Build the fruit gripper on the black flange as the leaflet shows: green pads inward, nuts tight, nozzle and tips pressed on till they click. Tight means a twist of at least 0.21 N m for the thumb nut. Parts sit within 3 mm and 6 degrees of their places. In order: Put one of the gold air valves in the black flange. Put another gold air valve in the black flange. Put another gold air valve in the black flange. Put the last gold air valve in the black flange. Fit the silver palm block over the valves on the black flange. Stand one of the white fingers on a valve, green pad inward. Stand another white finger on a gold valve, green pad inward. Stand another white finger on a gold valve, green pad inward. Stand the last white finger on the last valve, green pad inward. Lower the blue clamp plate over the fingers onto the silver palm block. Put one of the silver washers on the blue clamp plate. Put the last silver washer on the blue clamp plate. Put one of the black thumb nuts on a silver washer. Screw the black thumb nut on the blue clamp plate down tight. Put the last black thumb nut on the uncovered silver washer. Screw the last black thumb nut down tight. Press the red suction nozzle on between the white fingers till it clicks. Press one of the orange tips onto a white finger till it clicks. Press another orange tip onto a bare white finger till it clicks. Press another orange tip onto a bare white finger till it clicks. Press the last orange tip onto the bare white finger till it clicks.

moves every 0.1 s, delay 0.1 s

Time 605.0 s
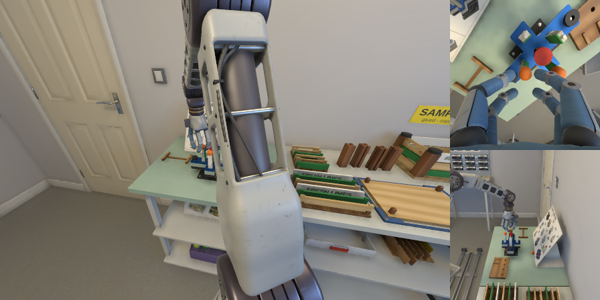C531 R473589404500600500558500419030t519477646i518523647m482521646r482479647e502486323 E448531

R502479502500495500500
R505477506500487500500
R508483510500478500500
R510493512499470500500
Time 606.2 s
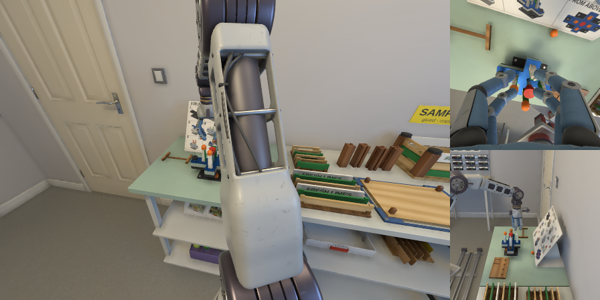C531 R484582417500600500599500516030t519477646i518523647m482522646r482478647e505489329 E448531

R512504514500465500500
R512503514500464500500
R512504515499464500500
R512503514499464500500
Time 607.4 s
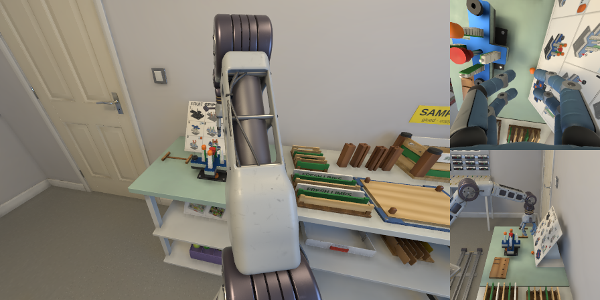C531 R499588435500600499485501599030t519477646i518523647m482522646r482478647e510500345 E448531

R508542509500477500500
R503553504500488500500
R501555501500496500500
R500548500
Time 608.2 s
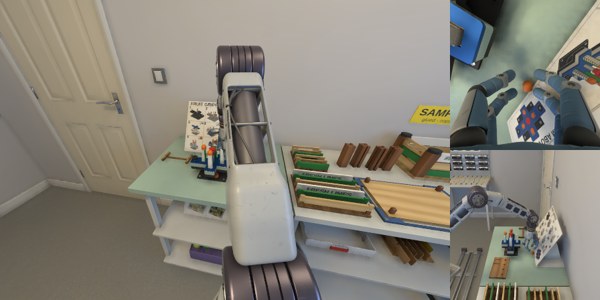C531 R502618437500600499464501593030t519477646i518523647m482522646r482478647e510510355 E448531

hold
hold
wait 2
R501505502
R501511503
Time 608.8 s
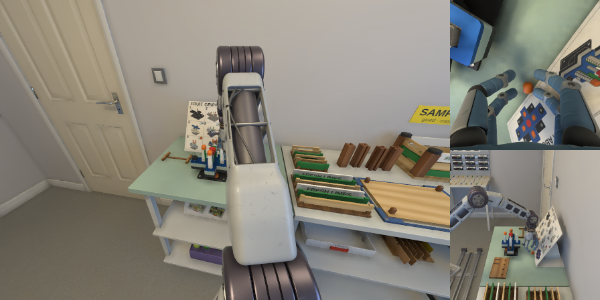C531 R502619438500600499464501593030t519477646i518523647m482522646r482478647e510511356 E448531

R502513502501499500500
R502510500
R502507498
R502506497m500501501
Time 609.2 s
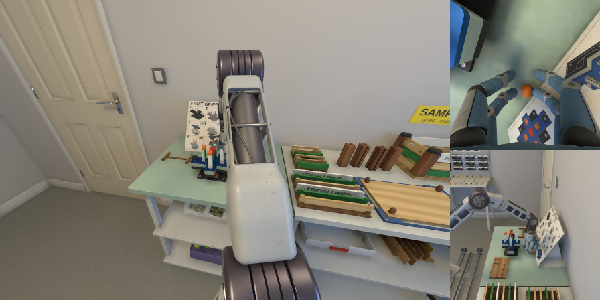C531 R502623438500600500463500593030t519477646i518523647m482522646r482478647e510512357 E448531

R502505496
R501504497
hold
R500501499
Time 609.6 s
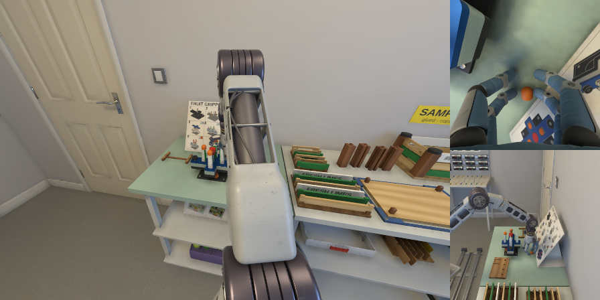C531 R503625437500600500463500593030t519477647i518523647m482522647r482478647e510512357 E448531

hold
Rm500500499
hold
hold
Rm500492500r500508500
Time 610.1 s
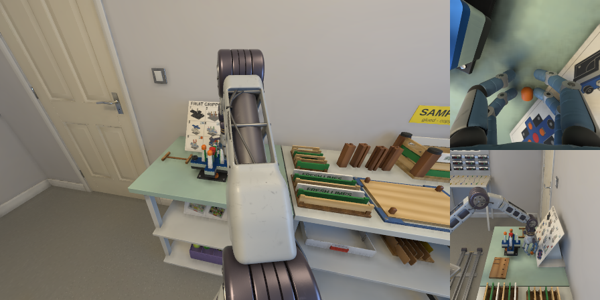C531 R503625437500600500463500593030t519477647i518523647m482522646r482478647e510512356 E448531

Rm500492501r500508501
Rm500492501r500509500
Rm500491500r500508501
Rm500491500
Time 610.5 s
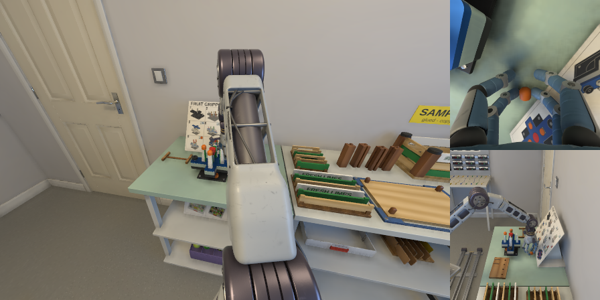C531 R503625437500600500463500593030t519477647i518523647m482518648r482483648e510512356 E448531

Rm500490499r500509500
Rm500489498r500510499
hold
Rm500489497
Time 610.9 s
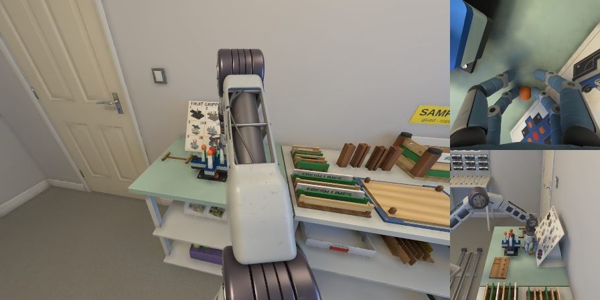C531 R503624437501600500463500593030t519477646i518523647m482517650r482484650e510511356 E448531

Rr500510497
R500503500500500501500
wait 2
R500496499
R500490497500501501500
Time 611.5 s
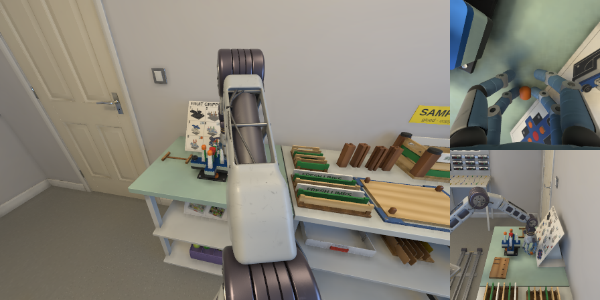C531 R503624437500600500463500593029t519477646i518523647m482517650r482484650e510511356 E448531

R505485494501503507500
R511486491501506514500r500510498
R518490488501510522500
R521496485500512528500
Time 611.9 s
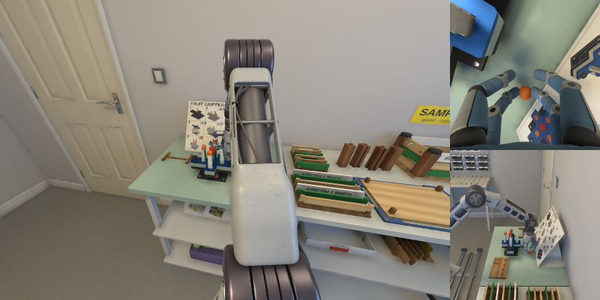C531 R505619434488599501469495595029t519477646i518523647m482516650r482483651e514507353 E448531

R525498484500513531500m500490497r500511498
R525498484499513532500
R525498484497512532500
R524499484496511532500
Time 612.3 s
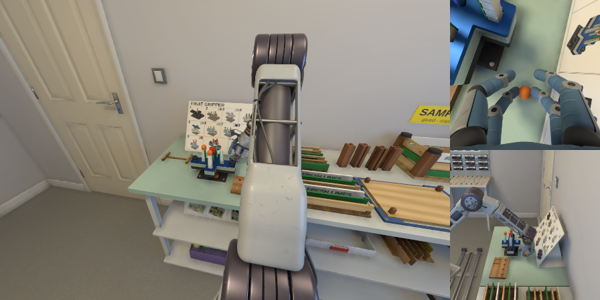C531 R514617427448585506491488599029t519477646i518523647m482516650r482483652e530505350 E448531

R523499485495510532500
R522499485495508530500
R518501488495506525500
R514503490496504519500
